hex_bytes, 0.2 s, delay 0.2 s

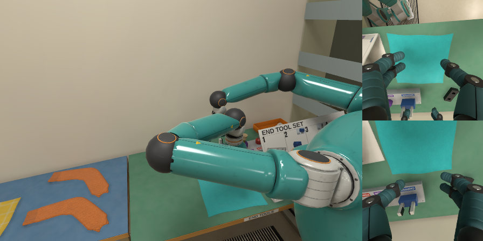R 116 568 806, 0 100 0, -99 0 -12, 65, tips 0 -42 145, 12 40 146, -12 41 146. L 140 567 626, 0 100 0, -99 0 -11, 66, tips 0 42 146, 12 -41 147, -12 -41 147. Base. Camera 1535, -5 46 89, 99 10 0

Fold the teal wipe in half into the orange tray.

8008008008008008007B780080080080080080080080080080080080080080080079980080080080080080080080080080C8077F7
